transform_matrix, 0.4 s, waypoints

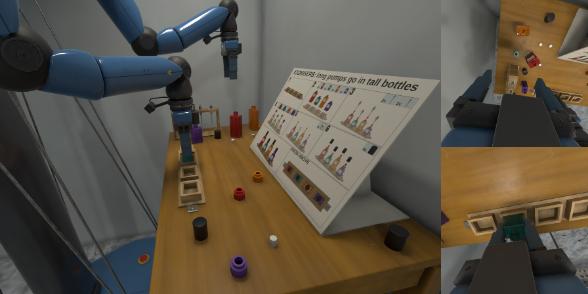R 331 37 60, 0 0 -100, 0 -100 0, 43. L 538 314 240, 0 0 -100, 0 -100 0, 94. Base. Camera 341 -562 315, 14 91 -40, 98 -18 -5
right matrix: 1.000 0.003 -0.003 0.331 0.003 -1.000 -0.001 0.037 -0.003 0.001 -1.000 0.060; gripper: 0.043
left matrix: 1.000 0.000 0.000 0.538 0.000 -1.000 0.000 0.314 0.000 0.000 -1.000 0.240; gripper: 0.094
base: 0.000 0.000 0.000

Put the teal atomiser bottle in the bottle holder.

right matrix: 1.000 0.009 -0.003 0.331 0.009 -1.000 -0.002 0.037 -0.003 0.002 -1.000 0.060; gripper: 0.061
left gripper: 0.061
